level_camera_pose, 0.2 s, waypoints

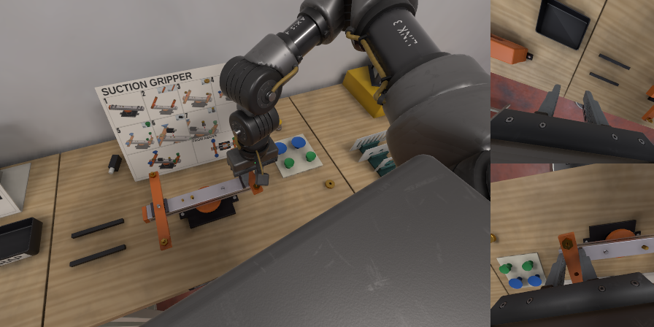R 17 537 317, 0 100 0, -91 0 -42, 25. L -534 459 93, 0 100 0, 87 0 49, 44. Base. Head -30 56. Camera 1537, 0 83 56, 100 0 0
R504634329500600500409500458025 L366615273500600500587500549044 B500500500 E500500

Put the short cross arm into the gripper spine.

R505636327500600500406500465000 L367615273 E501500
